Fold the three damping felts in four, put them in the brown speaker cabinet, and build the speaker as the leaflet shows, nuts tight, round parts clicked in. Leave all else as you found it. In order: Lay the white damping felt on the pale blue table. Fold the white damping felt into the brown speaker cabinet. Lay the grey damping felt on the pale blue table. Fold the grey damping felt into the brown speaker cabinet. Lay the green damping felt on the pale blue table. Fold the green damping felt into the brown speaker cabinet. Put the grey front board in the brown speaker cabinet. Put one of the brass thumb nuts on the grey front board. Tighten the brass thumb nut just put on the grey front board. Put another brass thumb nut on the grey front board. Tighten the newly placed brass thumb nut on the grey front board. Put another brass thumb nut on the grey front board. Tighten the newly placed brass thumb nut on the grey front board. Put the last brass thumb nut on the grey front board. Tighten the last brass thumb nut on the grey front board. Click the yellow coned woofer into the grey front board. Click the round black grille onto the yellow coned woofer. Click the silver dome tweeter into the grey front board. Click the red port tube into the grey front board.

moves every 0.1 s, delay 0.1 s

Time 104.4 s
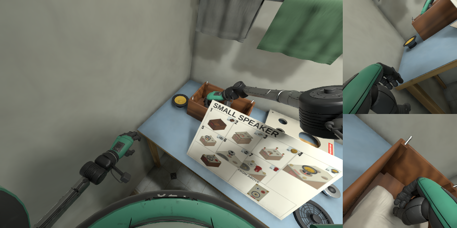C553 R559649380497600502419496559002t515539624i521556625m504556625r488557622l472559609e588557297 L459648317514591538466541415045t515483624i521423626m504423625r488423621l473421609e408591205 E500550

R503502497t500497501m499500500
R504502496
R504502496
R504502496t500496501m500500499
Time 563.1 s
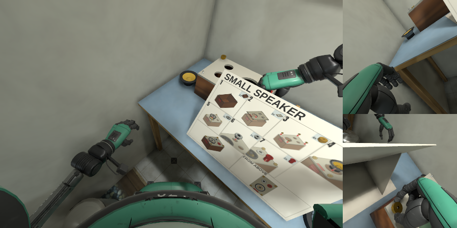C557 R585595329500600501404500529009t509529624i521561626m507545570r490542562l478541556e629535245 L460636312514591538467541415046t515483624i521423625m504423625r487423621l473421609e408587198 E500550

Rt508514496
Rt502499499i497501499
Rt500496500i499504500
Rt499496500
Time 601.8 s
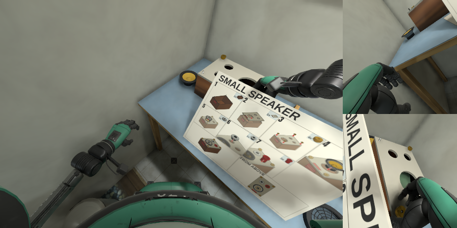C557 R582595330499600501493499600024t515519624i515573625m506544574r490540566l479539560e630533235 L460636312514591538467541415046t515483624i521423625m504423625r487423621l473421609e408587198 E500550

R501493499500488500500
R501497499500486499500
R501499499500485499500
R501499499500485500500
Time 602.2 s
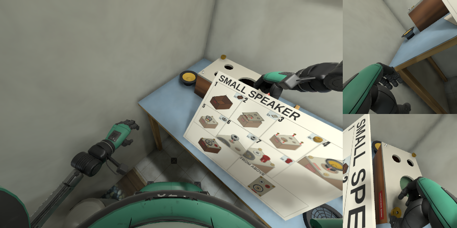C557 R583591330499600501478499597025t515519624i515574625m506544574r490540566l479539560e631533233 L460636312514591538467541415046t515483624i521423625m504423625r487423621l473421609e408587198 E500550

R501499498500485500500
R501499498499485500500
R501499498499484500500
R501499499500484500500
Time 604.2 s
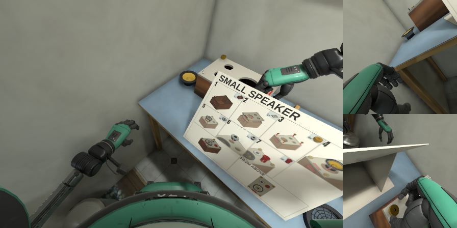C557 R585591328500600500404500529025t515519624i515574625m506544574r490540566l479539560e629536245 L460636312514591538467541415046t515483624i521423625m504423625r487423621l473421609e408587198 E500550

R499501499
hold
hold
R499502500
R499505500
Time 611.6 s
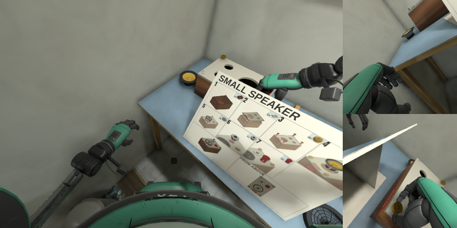C557 R585596329500600500421500561017t512524624i516566625m506545563r490543556l478542551e630534238 L460636312514591538467541415046t515483624i521423625m504423625r487423621l473421609e408587198 E500550

Rm500500506l501499503
Rt501501500m500500505r500500504l501498503
Rr500500502l501499503
Rr500500502l500499504
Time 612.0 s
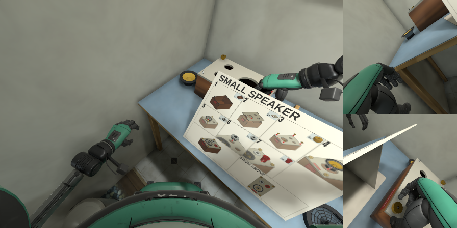C557 R585596329500600500421501561026t514518624i515574625m506543572r490541563l479540556e630534238 L460636312514591538467541415046t515483624i521423625m504423625r487423621l473421609e408587198 E500550

Rr500500502l500500502
Rr500500502l500500501
R499498499r500499501
R500493499500499500500
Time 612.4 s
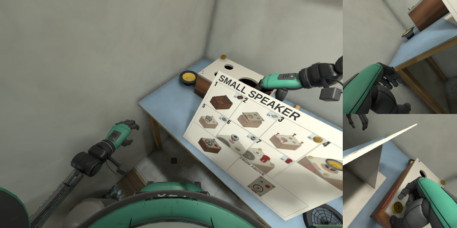C557 R585596329500600499421501561024t515519624i515574625m506543574r490541566l479539559e630534238 L460636312514591538467541415046t515483624i521423625m504423625r487423621l473421609e408587198 E500550

R503487498
R509482495
R517480491
R525482485
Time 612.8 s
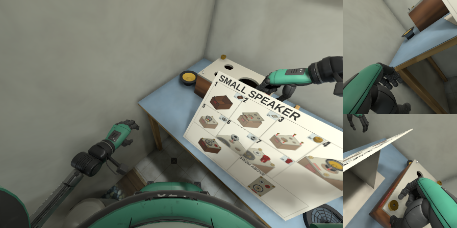C557 R588590328500600500420500560024t515519624i515574625m506543574r490540566l479539559e630533237 L460636312514591538467541415046t515483624i521423625m504423625r487423621l473421609e408587198 E500550

R530485482
R532487480500501500500
R531490478
R530494476500502500500
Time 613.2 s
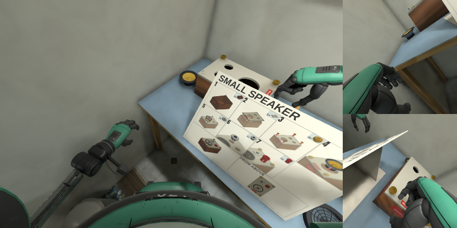C557 R601584321500600500421500561024t515519624i515574625m506543574r490540566l479539559e630530228 L460636312514591538467541415046t515483624i521423625m504423625r487423621l473421609e408587198 E500550

R530499474500504500500
R529502472500505500500
R528503471500504500500
R528504471500504500500e493498476
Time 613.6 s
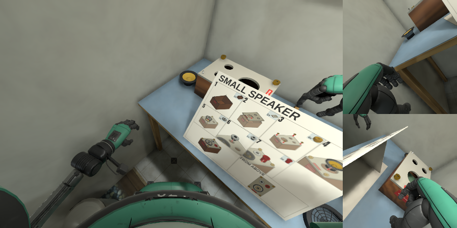C557 R614584311500600501424500565024t515519624i515574625m506543574r490540566l479539559e628526216 L460636312514591538467541415046t515483624i521423625m504423625r487423621l473421609e408587198 E500550

R529504471499505500500
R529505471499505500500
R527505471500505500500
R525508470500505500500
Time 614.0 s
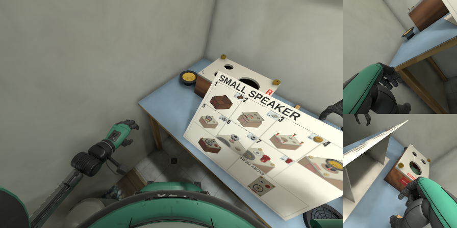C557 R626585299500600500429499570024t515519624i515574625m506543574r490540566l479539559e625524206 L460636312514591538467541415046t515483624i521423625m504423625r487423621l473421609e408587198 E500550

R523511470500506500500
R519516469499508499500
R515520469499509499500
R513523469500510500500
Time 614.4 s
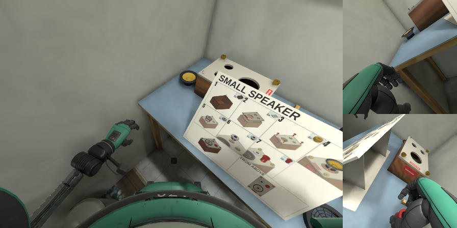C557 R635589289500600500435500576024t515519624i515574625m506543574r490540566l479539559e621523197 L460636312514591538467541415046t515483624i521423625m504423625r487423621l473421609e408587198 E500550

R511524469500510500500
R509526471500510500500
R505528474500509500500
R501532479500509499500
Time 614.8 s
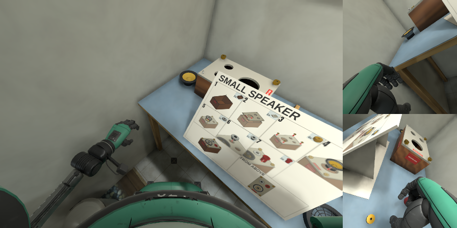C557 R641601276499600500448499585024t515519624i515574625m506543574r490540566l479539559e616523189 L460636312514591538467541415046t515483624i521423625m504423625r487423621l473421609e408587198 E500550

R497535484500508499500
R495536490500505500500
R496532494500503500500
R498524497
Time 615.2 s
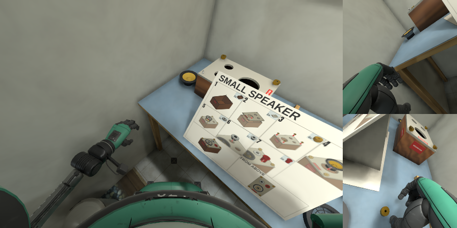C557 R640615270499600500456500590024t515519624i515574625m506543574r490540566l479539559e615526187 L460636312514591538467541415046t515483624i521423625m504423625r487423621l473421609e408587198 E500550

R498515498
R498507499
hold
hold
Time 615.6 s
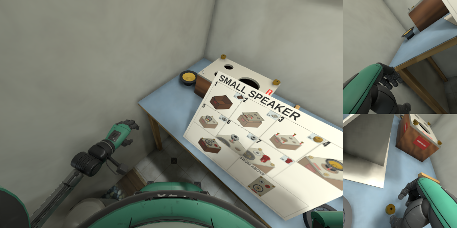C557 R640621269500600500457500590024t515519624i515574625m506543574r490540566l479539559e616528188 L460636312514591538467541415046t515483624i521423625m504423625r487423621l473421609e408587198 E500550

hold
R499501499
R499502499
R499503500
R498505500
R498506499
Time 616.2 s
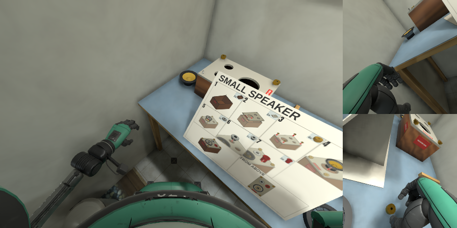C557 R640621270500600500457500590024t515519624i515574625m506543574r490540566l479539559e616529188 L460636312514591538467541415046t515483624i521423625m504423625r487423621l473421609e408587198 E500550

R498506499
R499505499
R499506499
R498506499500501500500
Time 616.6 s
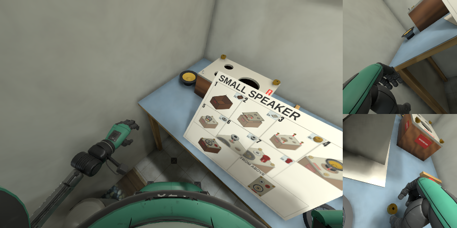C557 R640624270500600500457500590024t515519624i515574625m506543574r490540566l479539559e616530189 L460636312514591538467541415046t515483624i521423625m504423625r487423621l473421609e408587198 E500550

R498506499
R498506499
R499506499
R499506500
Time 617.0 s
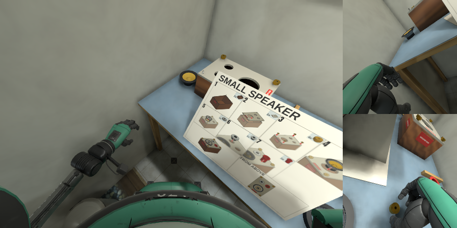C557 R640626269500600500458500591024t515519624i515574625m506543574r490540566l479539559e617531189 L460636312514591538467541415046t515483624i521423625m504423625r487423621l473421609e408587198 E500550

R499506500
R499505499
R499504499
hold
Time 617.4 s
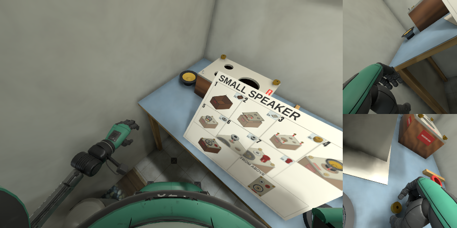C557 R640629270500600500458500591024t515519624i515574625m506543574r490540566l479539559e617532190 L460636312514591538467541415046t515483624i521423625m504423625r487423621l473421609e408587198 E500550

hold
hold
Rt500504500i500495500
hold
Rt500504500i500495500
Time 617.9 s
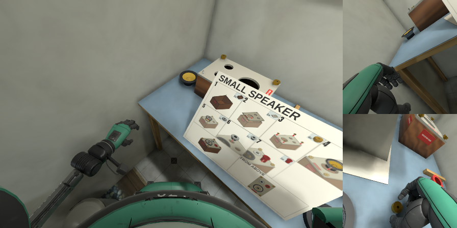C557 R640629270500600500458500591023t515520624i515573625m506543574r490540566l479539559e618532190 L460636312514591538467541415046t515483624i521423625m504423625r487423621l473421609e408587198 E500550

Rt500503500i500495500
Rt500503500i500495500
Rt500503500i500495500
Rt500503500i500495500
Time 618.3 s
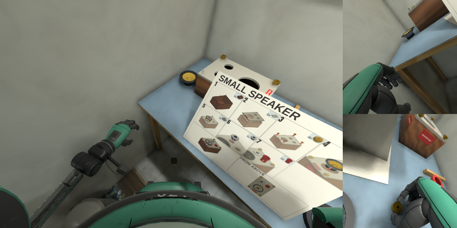C557 R640629270500600500458500591015t515525624i515566626m507543574r490540566l479539559e618532190 L460636312514591538467541415046t515483624i521423625m504423625r487423621l473421609e408587198 E500550

Rt500503500i500495500
Rt500501500i500498499
Rt501506499i501493498m500500499r500500499l500500499
Rt501512497i502489496m500500497r500500497l501500497
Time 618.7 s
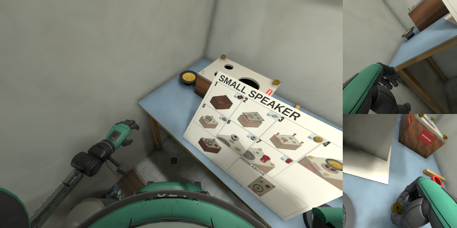C557 R640629270500600500458500591013t515526624i515564625m507543574r490540566l479539559e618532190 L460636312514591538467541415046t515483624i521423625m504423625r487423621l473421609e408587198 E500550

Rt501514496i502487496
Rm500500497r500500497l501501497
Rt502514496i502487496m500500497r500500497l501501497
Rm500500497
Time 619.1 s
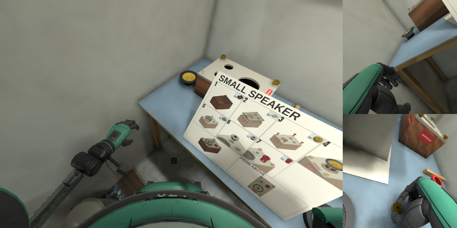C557 R640629270500600500458500591010t515528624i516562625m507543570r490540562l479539556e618532190 L460636312514591538467541415046t515483624i521423625m504423625r487423621l473421609e408587198 E500550

Rt502513497m500500497r500500497l500500498
hold
R499497499m500500497r500501497l500500498
R499492499
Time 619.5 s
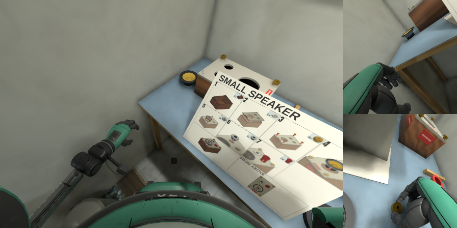C557 R640629270500600500458500591010t515528624i516562625m507543567r491540559l479540553e618532190 L460636312514591538467541415046t515483624i521423625m504423625r487423621l473421609e408587198 E500550

R499483499500500499500m500500497r499501498l500501499
R499473500
R500465503
R502461506500499500500m500501499r500502499l500501499
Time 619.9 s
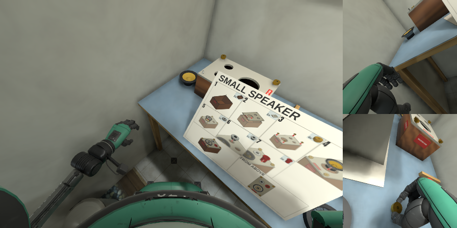C557 R640622270501600500458500591010t515528624i516562625m507543564r490541557l479540552e616529188 L460636312514591538467541415046t515483624i521423625m504423625r487423621l473421609e408587198 E500550

R503461510500498500500
R505463515500498500500
R504466519500498500500
R500469523500498500500
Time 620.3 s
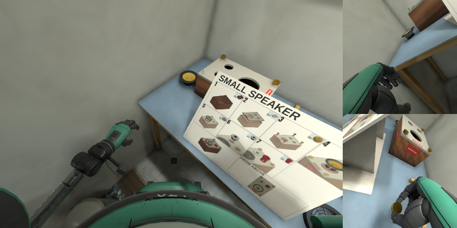C557 R642605275501600500455500589011t515528624i516562625m507544563r490543556l478541551e615524188 L460636312514591538467541415046t515483624i521423625m504423625r487423621l473421609e408587198 E500550

R495473526500497500500
R488477529500497500500
R484480532500497500500
R482481533500496500500
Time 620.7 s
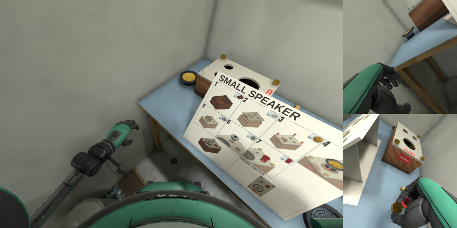C557 R640594286501600500452501588011t515528624i516562625m507544563r490543556l478541551e618522193 L460636312514591538467541415046t515483624i521423625m504423625r487423621l473421609e408587198 E500550

R482481533500496500500t503514496m500501500
R482481532500497500500
R481483532501497500500
R479485532501497500500
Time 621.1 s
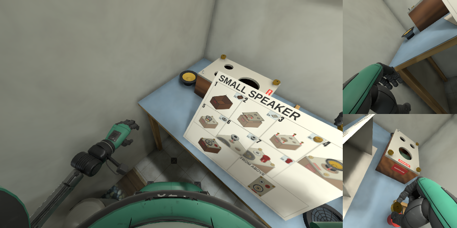C557 R632586300501600499447501585011t516528624i516562625m507545563r490543556l478541551e623522201 L460636312514591538467541415046t515483624i521423625m504423625r487423621l473421609e408587198 E500550

R476489530501497500500
R472493529500498500500
R469496528500498500500
R468498528
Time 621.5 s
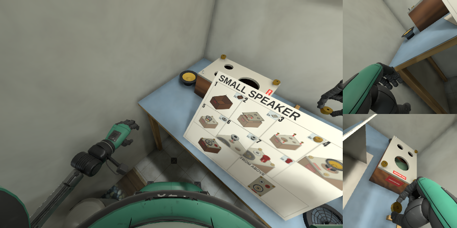C557 R622582313500600500444501583011t516528624i516562625m507545563r490543556l478541551e627523211 L460636312514591538467541415046t515483624i521423625m504423625r487423621l473421609e408587198 E500550

R468499527501499500500
R468498527501499500500
R468498527501498500500
R467498528
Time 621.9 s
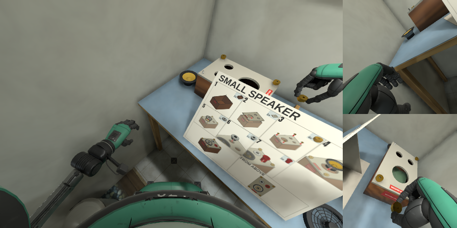C557 R610581325500600500442500582011t516528624i516562625m507545563r490543556l478541551e629526222 L460636312514591538467541415046t515483624i521423625m504423625r487423621l473421609e408587198 E500550

R468498528500499500500
R468498528500499500500
R467499527501498500500
R467499527
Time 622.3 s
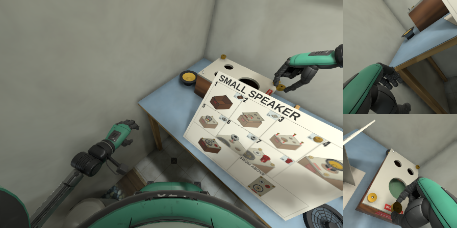C557 R597580336500600499441501581011t516528624i516562625m507545563r490543556l478541551e630531235 L460636312514591538467541415046t515483624i521423625m504423625r487423621l473421609e408587198 E500550

R467499526501499499500
R465500524500499499500
R464501523500498500500
R464502522
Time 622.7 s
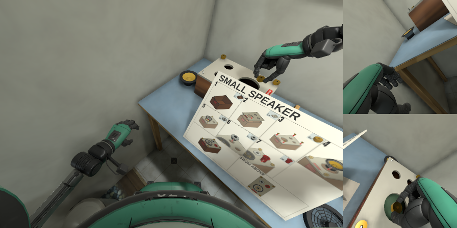C557 R585580346501600500439501579011t516528624i516562625m507545563r490543556l478541551e628537250 L460636312514591538467541415046t515483624i521423625m504423625r487423621l473421609e408587198 E500550

R464502522501499500500
R463503522e487507529
R463503522501498500500e485505530
R464502522
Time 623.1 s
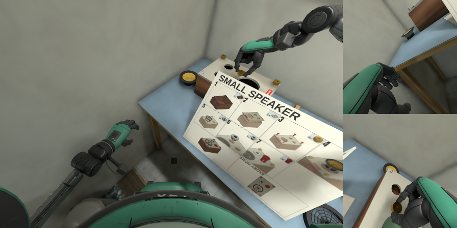C557 R568581357500600500438500578011t516528624i516562625m507545563r490543556l478541551e623542264 L460636312514591538467541415046t515483624i521423625m504423625r487423621l473421609e408587198 E500550

R464502522
R464503522500499500500
R464504522
R464505522501499499500
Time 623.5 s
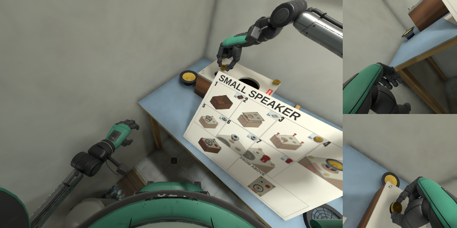C557 R554582366500600499436501577011t516528624i516562625m507545563r490543556l478541551e614544277 L460636312514591538467541415046t515483624i521423625m504423625r487423621l473421609e408587198 E500550

R466508520
R471512517
R479515513
R487514507
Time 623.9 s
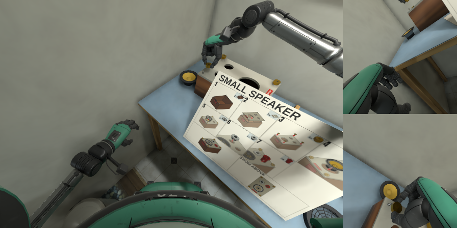C557 R541586374501600499435501576011t516528624i516562625m507545563r490543556l478541551e603547287 L460636312514591538467541415046t515483624i521423625m504423625r487423621l473421609e408587198 E500550

R494510503
R497505500
hold
hold
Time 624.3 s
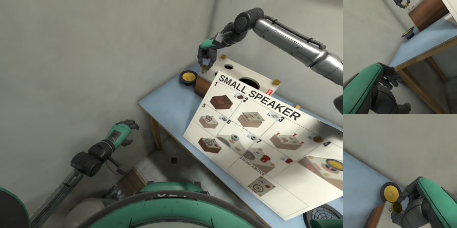C557 R539590376501600500436501576011t516528624i516562625m507545563r490543556l478541551e600549289 L460636312514591538467541415046t515483624i521423625m504423625r487423621l473421609e408587198 E500550

hold
Re505493498
Re506485498
Re507480498
Re506478499
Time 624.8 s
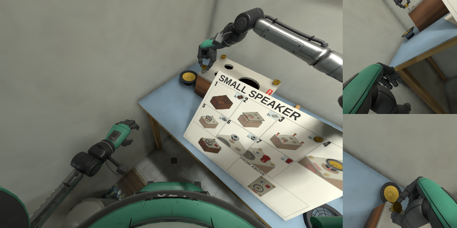C557 R539590376501600500435500576011t516528624i516562625m507545563r490543556l478541551e601546289 L460636312514591538467541415046t515483624i521423625m504423625r487423621l473421609e408587198 E500550

Re505479499
Re504479499
Re503479499
Re502481499
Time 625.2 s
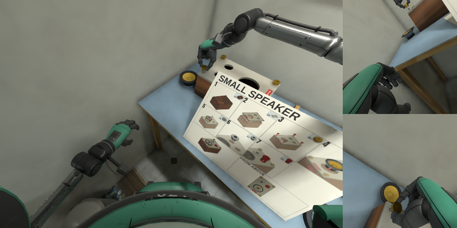C557 R539590376501600500436500576011t516528624i516562625m507545563r490543556l478541551e602537290 L460636312514591538467541415046t515483624i521423625m504423625r487423621l473421609e408587198 E500550

R499499499
hold
hold
hold
hold
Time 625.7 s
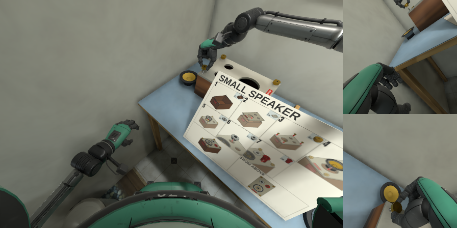C557 R539589376501600500436500576011t516528624i516562625m507545563r490543556l478541551e601532290 L460636312514591538467541415046t515483624i521423625m504423625r487423621l473421609e408587198 E500550

R499501499
R499502499
R499502500500500501500
R499502500
R499502500
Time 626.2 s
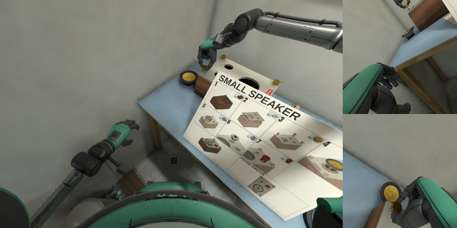C557 R539590376500600500436500576011t516528624i516562625m507545563r490543556l478541551e601532290 L460636312514591538467541415046t515483624i521423625m504423625r487423621l473421609e408587198 E500550

R499502500
R498503499
R498503499
R498503499
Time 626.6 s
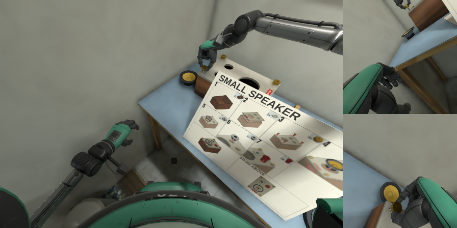C557 R539591377500600500436500577011t516528624i516562625m507545563r490543556l478541551e601533290 L460636312514591538467541415046t515483624i521423625m504423625r487423621l473421609e408587198 E500550

R499502499
R499503498
R499503498
R499503499
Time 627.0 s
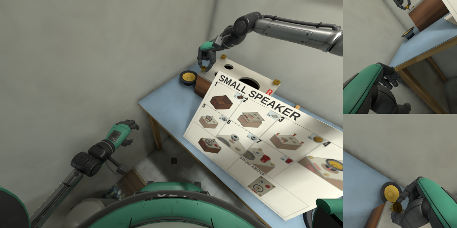C557 R539592377500600500436500576011t516528624i516562625m507545563r490543556l478541551e601533290 L460636312514591538467541415046t515483624i521423625m504423625r487423621l473421609e408587198 E500550

R499503499
hold
R499502499
R499503499
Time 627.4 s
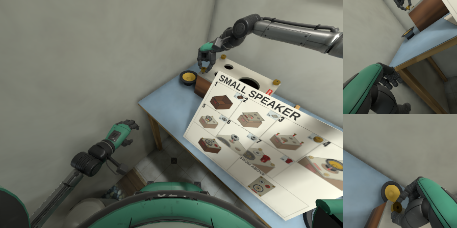C557 R539593377500600500436500576011t516528624i516562625m507545563r490543556l478541551e601534290 L460636312514591538467541415046t515483624i521423625m504423625r487423621l473421609e408587198 E500550

hold
R499503499
hold
R499503499
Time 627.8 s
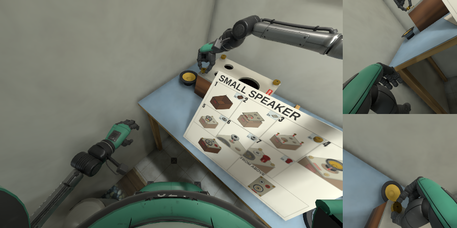C557 R539594377500600500436500576011t516528624i516562625m507545563r490543556l478541551e601534290 L460636312514591538467541415046t515483624i521423625m504423625r487423621l473421609e408587198 E500550

R499500499
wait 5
Rt501510497i502490497
Rt500501499i500500499m500500502r500500501l500500501
Rt500495500i500505500r500499502l500499502
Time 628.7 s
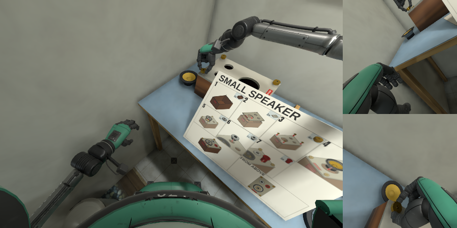C557 R539595377500600500436500576011t516528624i516563625m507545563r490543556l478541551e601534290 L460636312514591538467541415046t515483624i521423625m504423625r487423621l473421609e408587198 E500550

Rt497496500i503504500m500500503r500499503
Rt491499500i509501500l501499502
Rt486504500i513496500m500500502r500500502l501500502
Rt486507500i512493500m500500502
